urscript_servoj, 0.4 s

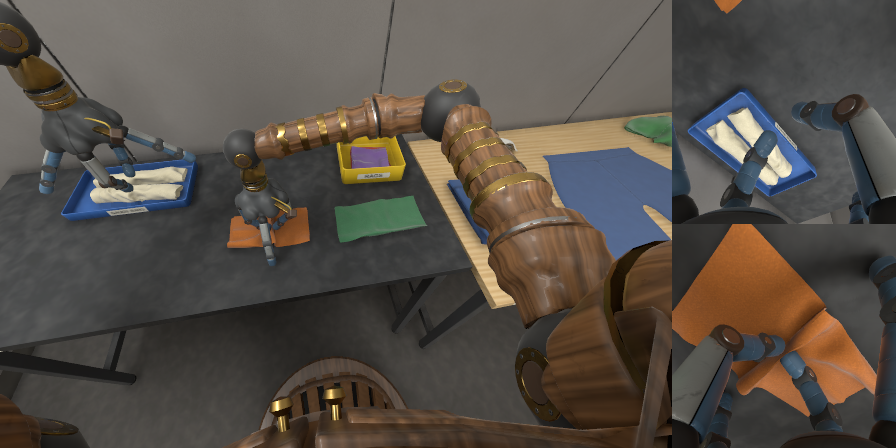R joints 13 88 -100 102 86 -81 0, 581 101 15, 0 -1 -100, 2 100 -1, 0, tips 0 -12 174, 116 0 177, 0 8 172, -116 0 177. L joints 68 102 -84 109 -76 91 -128, 620 389 223, -1 0 -100, -98 -17 1, 30, tips 0 25 179, 146 0 157, 0 -25 179, -146 0 158. Torso joints 263. Base. Head -10 54. Camera 109 -10 647, 58 -10 -81, -17 -99 0
servoj([0.2337, 1.5437, -1.7466, 1.7729, 1.5017, -1.4076, -0.0076]) # right
rq_move(254) # right
set_thumb([0.000, -0.012, 0.174]) # right
set_index([0.116, 0.000, 0.177]) # right
set_middle([0.000, 0.008, 0.172]) # right
set_ring([-0.116, 0.000, 0.177]) # right
servoj([1.1897, 1.7875, -1.4725, 1.9004, -1.3329, 1.5928, -2.2418]) # left
rq_move(216) # left
set_thumb([0.000, 0.025, 0.179]) # left
set_index([0.146, 0.000, 0.157]) # left
set_middle([0.000, -0.025, 0.179]) # left
set_ring([-0.146, 0.000, 0.158]) # left
set_torso([0.263])
set_base([0.000, 0.000, 0.0000])
set_head([-0.1725, 0.9423])

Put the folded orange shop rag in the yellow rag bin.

servoj([0.2353, 1.5460, -1.7412, 1.7767, 1.5041, -1.4110, -0.0062]) # right
rq_move(255) # right
set_thumb([0.000, -0.008, 0.172]) # right
set_index([0.115, 0.000, 0.177]) # right
set_middle([0.000, 0.004, 0.170]) # right
servoj([1.1902, 1.7880, -1.4719, 1.9014, -1.3326, 1.5928, -2.2413]) # left
set_thumb([0.000, 0.026, 0.178]) # left
set_index([0.145, 0.000, 0.158]) # left
set_ring([-0.146, 0.000, 0.157]) # left
set_base([0.000, 0.000, 0.0004])
